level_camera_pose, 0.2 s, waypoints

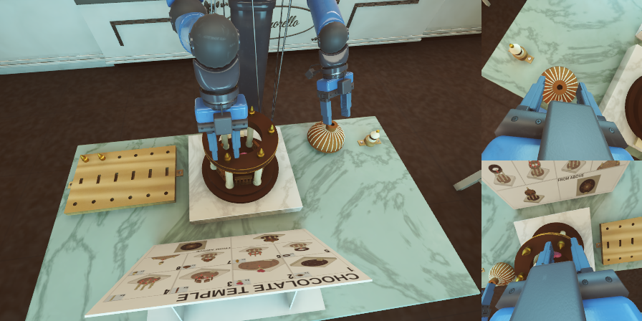R -31 419 287, 4 97 -26, -99 0 -13, 36. L 303 534 500, 24 85 -47, -89 0 -46, 63. Base. Camera 635, 0 85 53, 100 -1 0
R492605322504597474401500487036 L576633375524585453411500454063 B500500500

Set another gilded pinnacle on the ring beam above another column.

R486601324504597475401500487036
